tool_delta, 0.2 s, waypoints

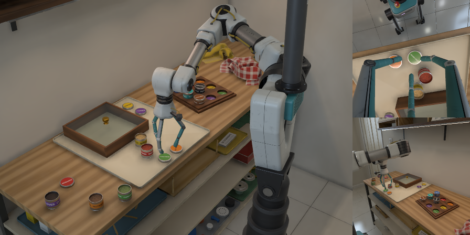R -40 989 1351, 0 100 1, -98 0 -18, 61, tips 0 -37 200, 32 19 200, -32 19 199. Base. Camera 1047, 0 54 84, 100 0 0

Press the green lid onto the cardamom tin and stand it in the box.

R515506522499501498500i500500500m500500500 B500500500
